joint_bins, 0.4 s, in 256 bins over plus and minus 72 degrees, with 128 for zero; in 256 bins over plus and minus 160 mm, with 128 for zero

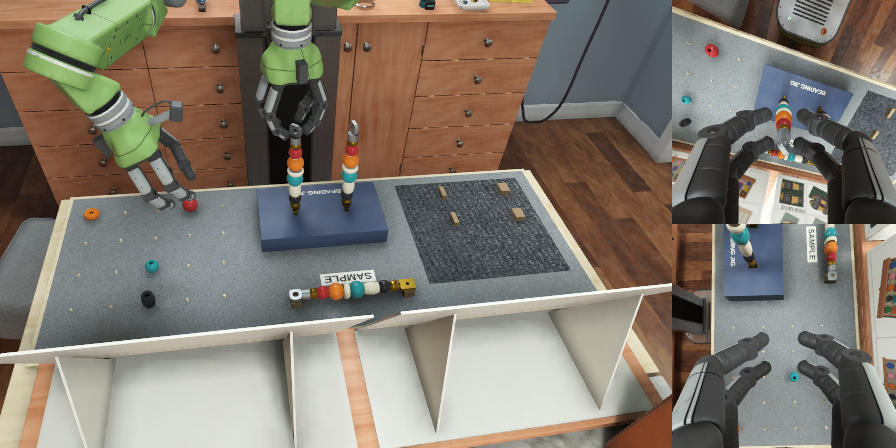R joints 17 17 73 9 73 -132 36, 586 -245 180, 0 43 -90, 100 0 0, 30, tips 18 -23 147, 18 23 147, -18 23 146, -18 -23 147. L joints -31 8 81 24 63 -151 20, 500 -54 233, 0 0 -100, -28 96 0, 26, tips 18 21 146, 18 -21 146, -18 -19 147, -18 19 147. Torso joints 820. Base. Camera 1249 -132 757, -69 16 -71, 16 99 6

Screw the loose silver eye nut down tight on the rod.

128 128 128 128 128 128 128 60 128 128 128 128 128 128 128 128 128 128 128 128 128 131 131 119 123 134 151 61 128 127 128 128 129 128 128 128 128 128 128 128 128 128 128 128
